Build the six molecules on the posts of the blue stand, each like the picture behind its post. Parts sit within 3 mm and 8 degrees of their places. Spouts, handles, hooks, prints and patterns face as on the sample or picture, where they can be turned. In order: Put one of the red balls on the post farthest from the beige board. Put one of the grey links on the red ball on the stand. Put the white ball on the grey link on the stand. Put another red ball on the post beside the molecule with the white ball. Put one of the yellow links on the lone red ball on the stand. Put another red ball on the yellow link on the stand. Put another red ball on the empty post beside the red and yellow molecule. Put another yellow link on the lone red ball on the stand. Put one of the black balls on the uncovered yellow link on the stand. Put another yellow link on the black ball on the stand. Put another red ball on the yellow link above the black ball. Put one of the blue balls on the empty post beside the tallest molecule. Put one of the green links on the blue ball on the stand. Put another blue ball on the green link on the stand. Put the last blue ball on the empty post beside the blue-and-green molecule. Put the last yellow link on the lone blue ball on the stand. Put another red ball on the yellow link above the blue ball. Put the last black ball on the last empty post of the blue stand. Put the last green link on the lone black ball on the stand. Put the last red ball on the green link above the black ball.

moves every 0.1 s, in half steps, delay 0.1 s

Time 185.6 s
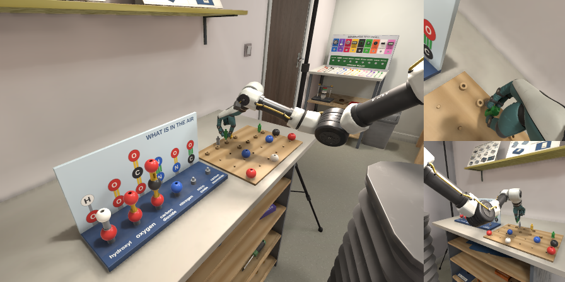C528 R511606474500600501413499548011t515533624i524559625m507559625r491541557l479541552e594574414

R464486387497474500500r499501499l500501499
R459488388499470498500
R456488391500468500500
R452490392500468500500
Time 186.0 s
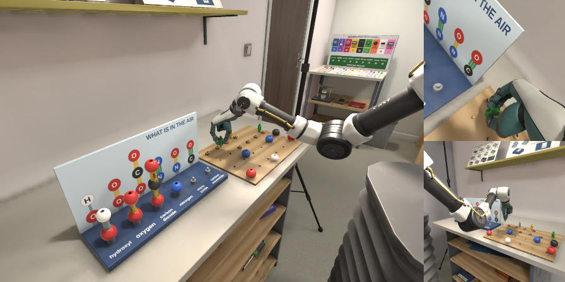C528 R505604455500600500407500536011t515533624i524559625m507559625r490541556l478542551e591580405

R447490393498466501500
R444492395500466500500
R441492398500466500500
R438494401500466500500
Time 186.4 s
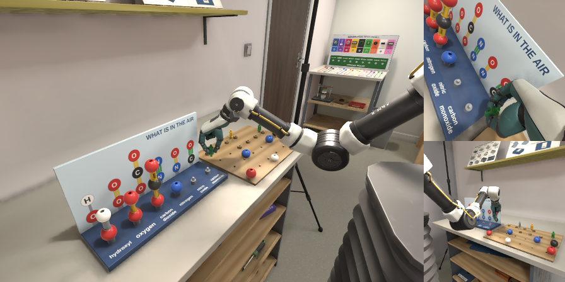C528 R494603433500600501401500511011t515533624i524559625m507559625r490542556l478542551e582582393

R434492402498468501500
R432492403500472500500
R433492410500476500500
R437492417500482500500
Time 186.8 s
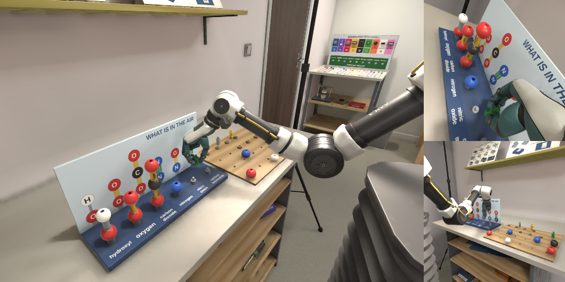C528 R481602414500600500400500490011t515533624i524559625m507559625r490542556l478542551e570578381

R447494433500488500500
R455494446500494500500
R468498462
R477498472
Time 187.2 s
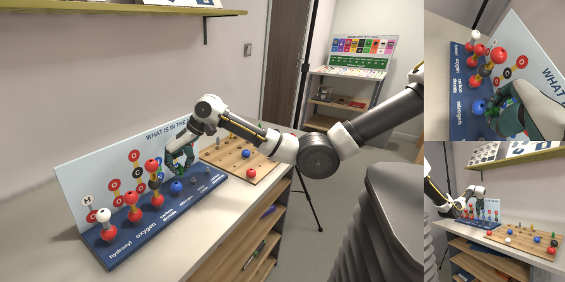C528 R470602400501600500402501481011t515533624i524559625m507559625r490542556l478542551e561572373

R490500485
hold
hold
hold
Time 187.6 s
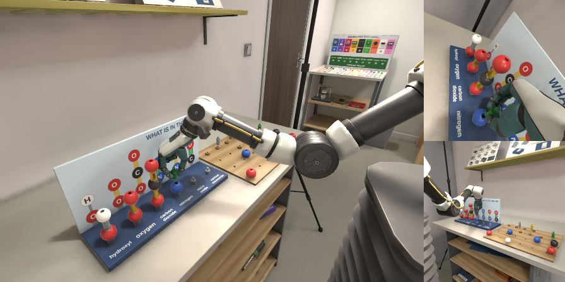C528 R466602397500600500402500481011t515533624i524559625m507559625r490542556l478542551e559571371

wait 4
R502496499
hold
hold
hold
R502502496
R502508496
R503512495
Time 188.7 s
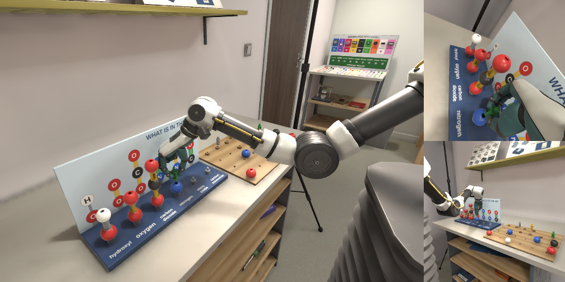C528 R467602397500600500402500481011t515533624i524559625m507559625r490542556l478542551e559571371

R502512496
R502510496
R502508499t502518494i497490496r500501500
R502506499
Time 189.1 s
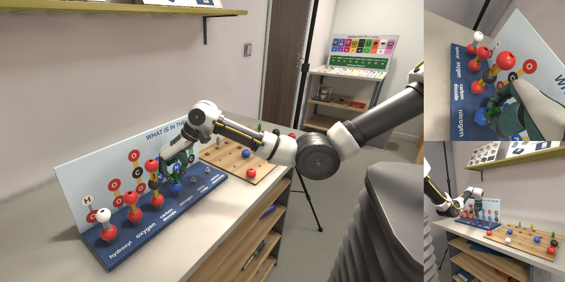C528 R467605397500600500402500481011t515533624i524559625m507559625r490542556l478542551e560572371

hold
hold
R503508497
R503514497
R503518497500500500500
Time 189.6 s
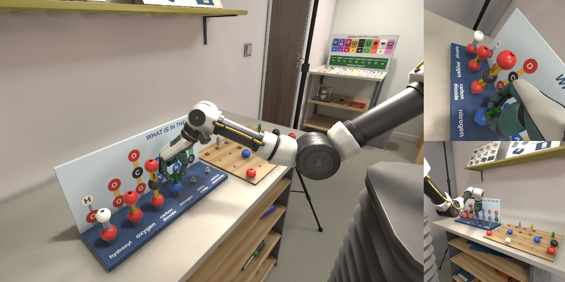C528 R467605397500600500402500481011t515533624i523559625m507559625r490543556l478542551e560572371

R504518499
R504518499i499491497m499492497
hold
R503506497
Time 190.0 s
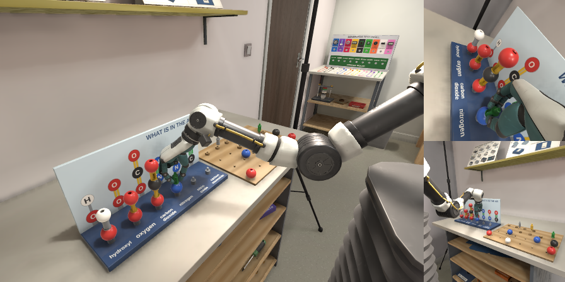C528 R467607397499600500402499481011t515533624i523559625m507559625r490543556l478542551e561572371

R503498497
hold
hold
R503498497t501514495i499493497m500493497
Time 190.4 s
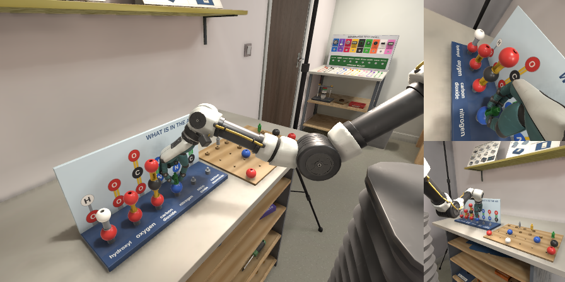C528 R467607397500600500402500481011t515533624i524559625m506559625r490543556l478542551e561572371

R503496497t500505499i499498499m500498499
Rt500499500i500501500m500501500
R500492497t500497500i500503500m500503500
R500482497t500495500i500505500m500505500
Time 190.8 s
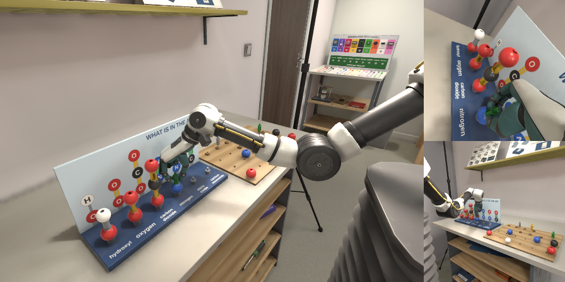C528 R467607397500600500402500481014t515532624i524561625m506560625r490543556l478542551e561572371

R500470497t500483500i501516500m500519500r500500503l501498502
R503458497t500485500i500516500m500517500r500499504l500499503
R504452502t500489500m500512500r500498507l501498506
R515452518500502500500i499504500m500503500r500499504l500500504
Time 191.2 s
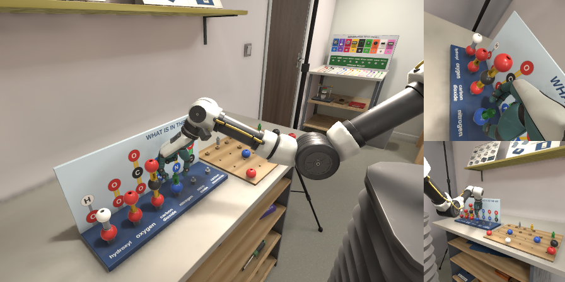C528 R467602397500600500402500481044t515517624i524576625m506577625r490542559l478541553e560572371

R528458537500504500500r500500504l500499502
R549472558500510500500r500500502l500500502
R563482573500514500500r500500502
R575492581500520500500r500500502
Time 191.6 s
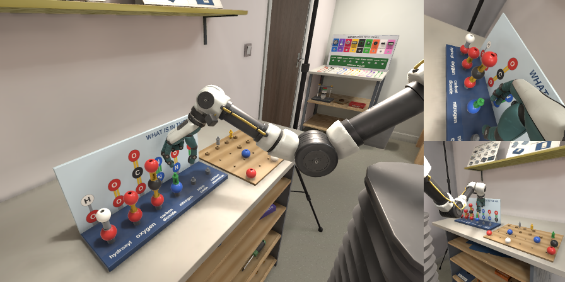C528 R473595405500600500401500485048t515515624i524578625m506578625r490541564l478540557e562572375

R579500580500522500500l500500501
R584510576500526500500r500499501
R585514575500528500500
R587518573500530500500l501499501
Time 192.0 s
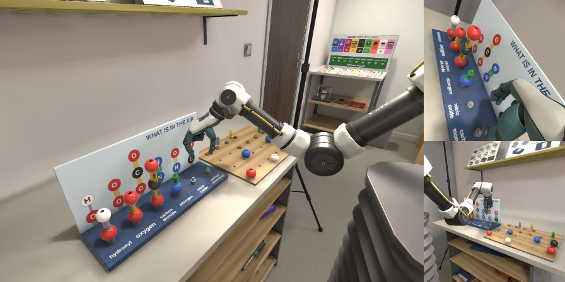C528 R486595419499600500400499498048t515515624i524578625m506578625r490541566l478540558e573580386

R585518575502530499500
R587522573500530497500
R587520573500530500500
R587522573500528500500
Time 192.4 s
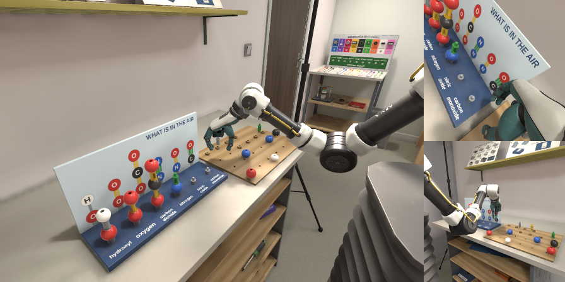C528 R505600436500600500402500521048t515515624i524578625m506578625r490540566l479539559e590585396

R584520573500524500500
R582520570500520500500
R575518565500516500500
R565514553500512500500
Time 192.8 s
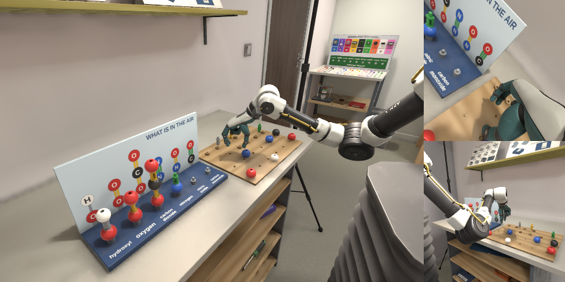C528 R519604449500600500406500535048t515515624i524578625m506578625r490540566l479539559e611583409

R551510543
R539508528500504500500
R525506518
R512502505
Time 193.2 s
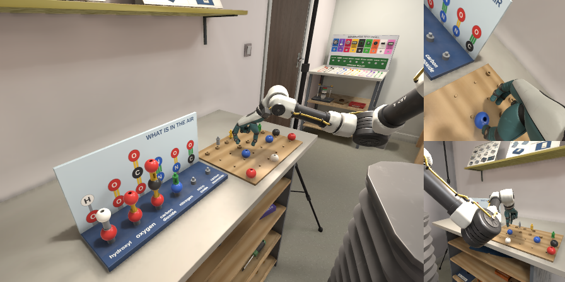C528 R531608458499600500408500540048t515515624i524578625m506578625r490540566l479539559e625577418

hold
hold
hold
hold
R500512500
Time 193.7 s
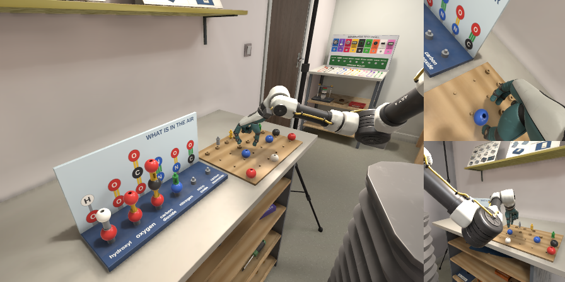C528 R532608459500600500408500540048t515515624i524578625m506578625r490540566l479539559e627575419

R501526502
R500540500
R499542498
R500540497
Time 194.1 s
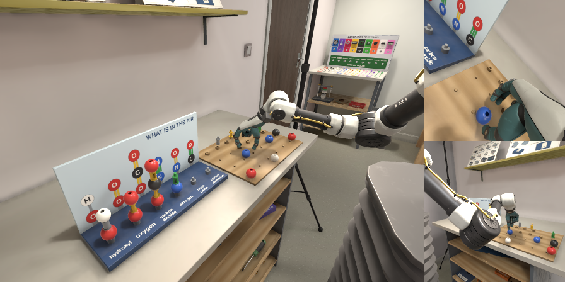C528 R532614460500600500408500540048t515515624i524578625m506578625r490540566l479539559e627577418

R502530499
R500522497
R499512498
R499504498
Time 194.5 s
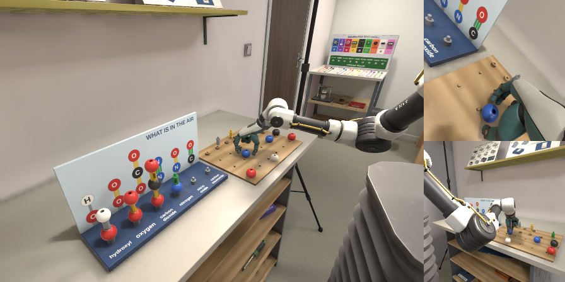C528 R532620459500600500408500540048t515515624i524578625m506578625r490540566l479539559e626580414

hold
R500498497
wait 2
Rt500512500i500489500m500488500
hold
